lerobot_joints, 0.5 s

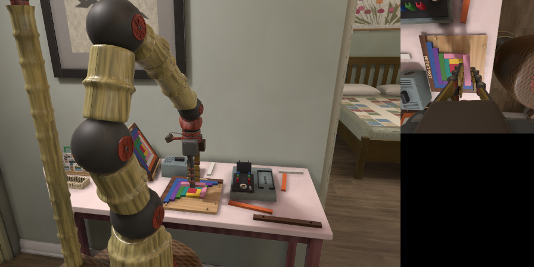R joints -4 -22 32 121 1 46 76, 379 26 96, 5 1 -100, -95 -30 -5, 17. Torso joints 22. Base. Camera -419 -391 596, 85 41 -33, 43 -90 -1
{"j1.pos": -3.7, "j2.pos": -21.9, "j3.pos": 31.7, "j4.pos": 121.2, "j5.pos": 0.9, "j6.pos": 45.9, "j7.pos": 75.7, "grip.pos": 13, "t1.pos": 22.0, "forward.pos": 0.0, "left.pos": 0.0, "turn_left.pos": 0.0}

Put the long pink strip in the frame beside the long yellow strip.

{"j1.pos": -3.9, "j2.pos": -22.3, "j3.pos": 34.9, "j4.pos": 124.6, "j5.pos": 0.9, "j6.pos": 39.9, "j7.pos": 78.2, "grip.pos": 8, "t1.pos": 22.0, "forward.pos": 0.2, "left.pos": 0.0, "turn_left.pos": 0.0}
